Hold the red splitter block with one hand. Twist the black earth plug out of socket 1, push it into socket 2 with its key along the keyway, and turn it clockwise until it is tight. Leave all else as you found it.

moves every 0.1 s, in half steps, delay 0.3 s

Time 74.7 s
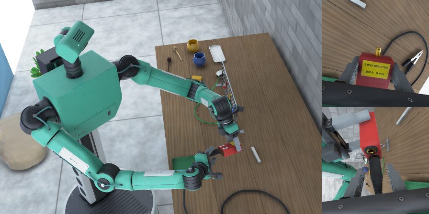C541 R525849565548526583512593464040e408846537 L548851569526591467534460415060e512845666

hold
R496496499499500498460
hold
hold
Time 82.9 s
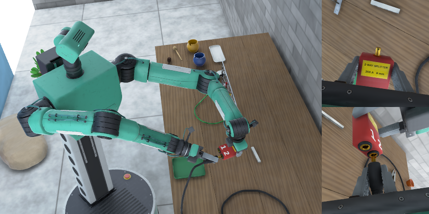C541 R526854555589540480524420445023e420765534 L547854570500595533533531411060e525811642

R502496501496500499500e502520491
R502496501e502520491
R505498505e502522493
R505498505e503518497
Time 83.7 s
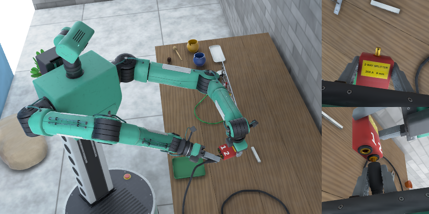C541 R529854556590539479524418448023e420770531 L548854570500595533533531411060e525811642

R501498502e502512499
R505498503e500520494
R505498503e500520492
R505496503e500520492
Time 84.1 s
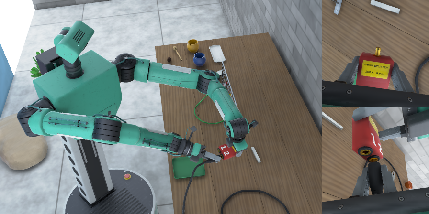C541 R529854556590539479524418448023e420770531 L547854570500595533533531411060e525811642

Re500520492
R501498502e500522492
R501498502507500504500e495526481 L494496500498500499500
R499500502519502507500e487530468 L493496498493500498500e504488507
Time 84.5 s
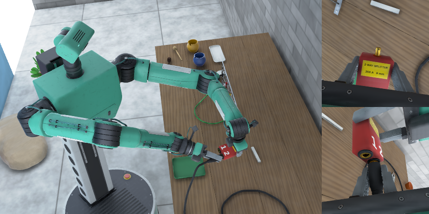C541 R531854557590540480524418448023e420774529 L548854570500595533533531411060e525811642

R498500501526502512500e481536462 L493496496489500497500e504488515
R497500503531502514500e479538462 L493496498486500495500e504490522
R497500503535502515500 L493498498484500496500
R497500503535502513500 L496498499484500496500e504492522
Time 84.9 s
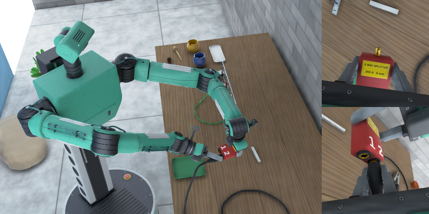C541 R531855557587546484528426438023e417780522 L548854570502596529534526410060e526809645

R497498505535502513500 L496496499486500495500
R497498505535502513500 L496496499486500495500
R497498503535502515500e502480506 L495496497486500495500
R495498504535502515500 L495496497486500494500
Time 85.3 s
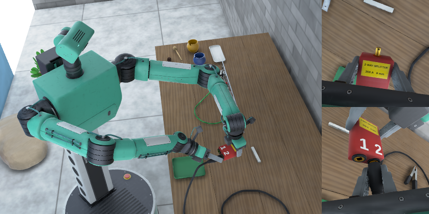C541 R530855558582558497534449421023e413781517 L548855570506598518535515408060e527808651

R495498504533502514500e498496499 L496498499486500494500
R495498504533502514500e494526487 L496498499486500495500
R495498504535502513500 L496498499486500495500
R495498504535502513500 L496498499486500494500
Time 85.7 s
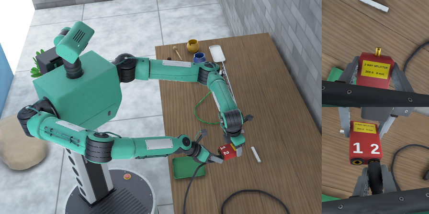C541 R530855558575565513537475411023e412778516 L548855569510599507536503407060e527808657

R495498504535502515500 L496496499486500494500
R495498504535502515500 L496496501486500495500
R495498504535504513500 L498498499486502495500
R495500504535504513500 L498498501486502495500
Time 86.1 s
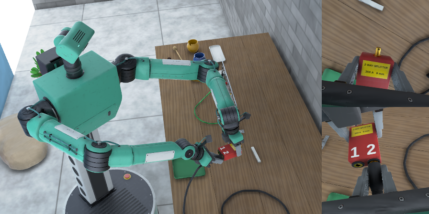C541 R530855559568567530538504408023e409789511 L548856569514599496537492407060e527809663

R495498504535502515500 L498496501486500495500
R494498502535502515500 L498496501486500495500
R492498502533502516500 L498496501486500494500
R492498502533502514500 L498496501486500495500
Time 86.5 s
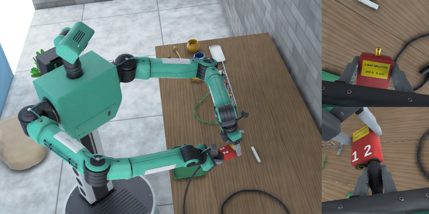C541 R530855560561563547535532412023e407803509 L548856569518597487536481409060e526810669

R494496502526502512500 L498494501489500497500
R494498502519502509500 L499494502491500498500
hold
hold
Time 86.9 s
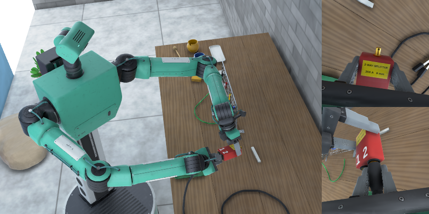C541 R529855560556556562530556422023e407813512 L547857568521595478535471411060e525811673

hold
R495498497501500502500 L498494501498498499500
R496498499507502504500 L500494500496498499500
R497496503515502508500 L501494502493500498500
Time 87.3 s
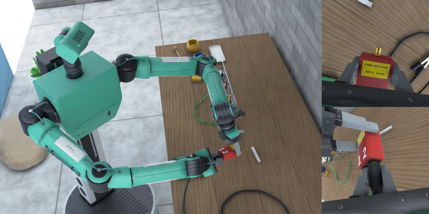C541 R529855560555554564529560425023e407814512 L547857568522595476535469412060e525811674

R497496505522502511500 L501494502489500497500
R495494505528502513500 L498494501486498495500
R495494504531502514500 L498494499486498495500
R495496504531502514500 L499496498486498495500
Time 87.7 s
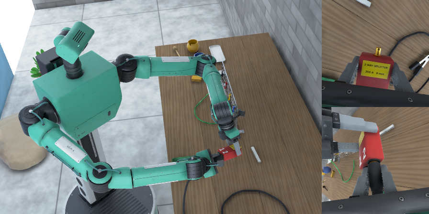C541 R529854561553549569526568432023e408817514 L548857568524593472535465413060e525811677

R495496504533504514500 L499496498484498494500
R495496504530504512500 L498496501484498494500
R495494504526502512500 L498496501486498495500
R496494501519502509500
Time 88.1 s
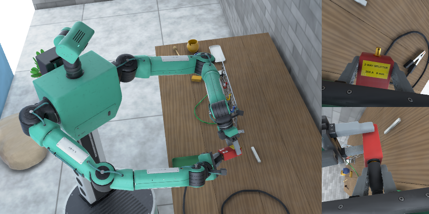C541 R529854561549537579518584449023e409822518 L548857568527589464533456417060e524811681

R496496501512502505500 L498496501494498500500
hold
R491498498
hold
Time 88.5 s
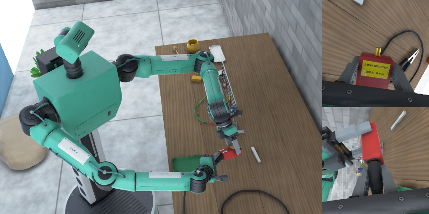C541 R529853561547528583513591462023e410825522 L548857568529587459533451420060e523812684

R491498498
hold
hold
R493498498500500500531
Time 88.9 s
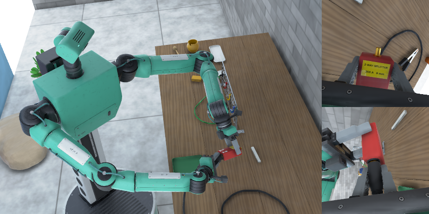C541 R529853561548528583512592462023e410825521 L547857568529586458533450420060e523812684

hold
hold
L496494499
hold
hold
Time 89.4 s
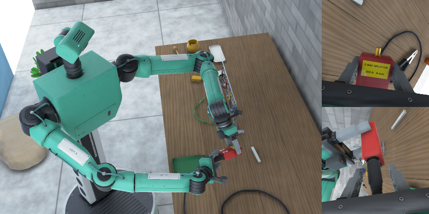C541 R528854561548528583512592463054e409826521 L548857568529586458533450420060e523812684

R494496500
R489492489
R480488474
R469482455
R460474436
R453468428 L506498498502504501500e503496489
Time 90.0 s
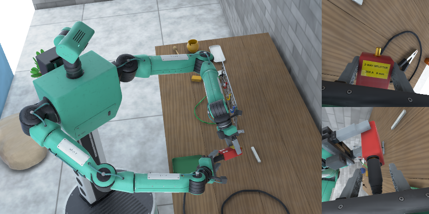C541 R527853559548528583512592462054e407825518 L548857568529586458533450420060e523812684

R450466431500500500500 L519504495509508502500e507496473
R454468440 L537510492515512502500
R462474452 L551514488519516503500
R473480468 L560518485524518504500
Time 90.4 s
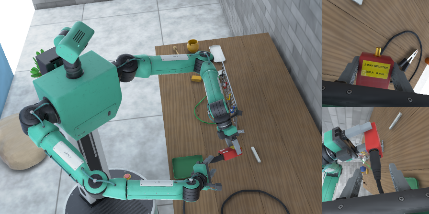C541 R519848546548528583512592462054e398823507 L550858567529587459532451418060e523811682

R482486480 L564518484526518503500
R489490491 L564518484528520503500
L567518486528520503500
L565518486528520503500
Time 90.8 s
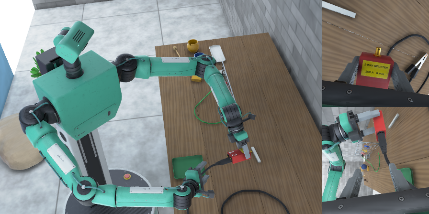C541 R513843537548528583512592462054e393822502 L560862565523592469523464410060e525812673

L565520486528520503500
L556532487524518504500
L545544490519514501500
L526556497513508501500
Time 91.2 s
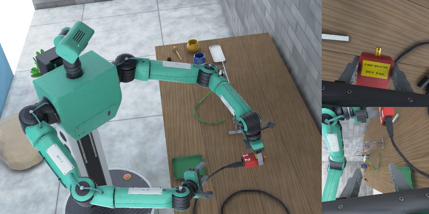C541 R512842535548528583512592462054e392821501 L577868561518598488507487401060e526811649

L508560500
L499552502
L495538504500502500500
L494524502
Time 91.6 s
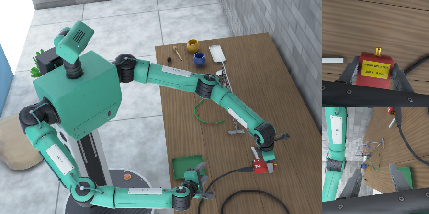C541 R512843535548528583512592462054e392821501 L586879558516599499499499400060e523814635

L494518502
L496508501
hold
hold
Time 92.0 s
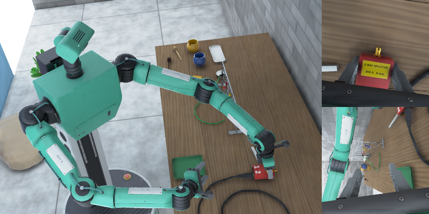C541 R512843536548528583512592462054e392821501 L586888558516599499498499400060e522818634

L494494502502500499500
hold
hold
L496496501499500498526
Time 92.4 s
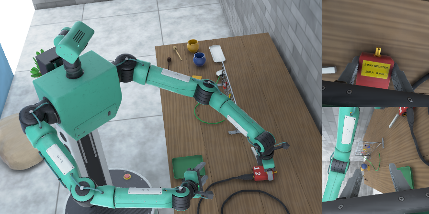C541 R512843535548528583512592462054e392821501 L586889558516599499498499400060e522818633

hold
hold
R496498501
L498496501
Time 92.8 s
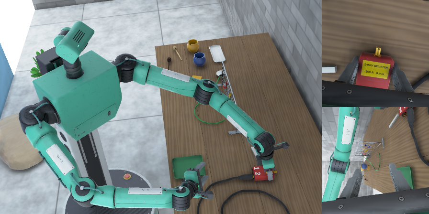C541 R512843536548528583512592462054e392821501 L586889558517599499498500400080e522818634

L496482501
L492464500
L490440501
L485422504
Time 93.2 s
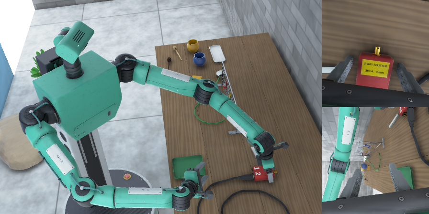C541 R512843536548528583512592462054e392821501 L586889558517599500498500400086e522817634

L474414511
L466418520
L464430520
L467446517
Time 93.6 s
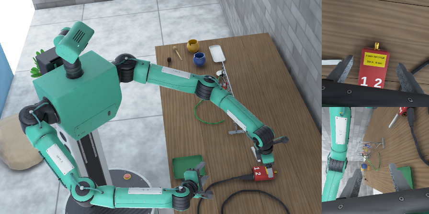C541 R512843536548528583512592462054e392821501 L584875559517599499498500400086e525812640

L475460513
L482472509
hold
hold
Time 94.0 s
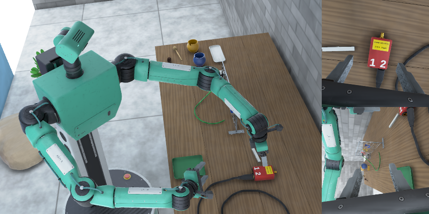C541 R512842536548528583512592462054e392821501 L578863563517598499498500400086e526808647

L496498499
hold
hold
hold
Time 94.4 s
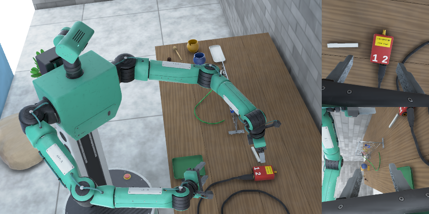C541 R512843536548528583512592462054e392821501 L576860564517599500498500400086e527807649

hold
hold
hold
hold
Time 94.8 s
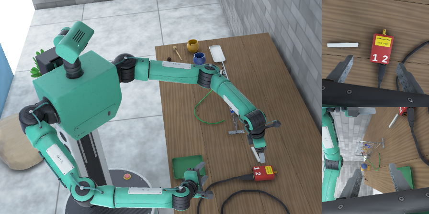C541 R512843536548528583512592462054e392821501 L576860564517599500498500400086e527807649

hold
hold
hold
hold
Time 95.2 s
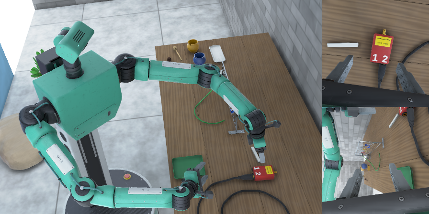C541 R512843536548528583512592462054e392821501 L576860564517599500498500400086e527807649

done
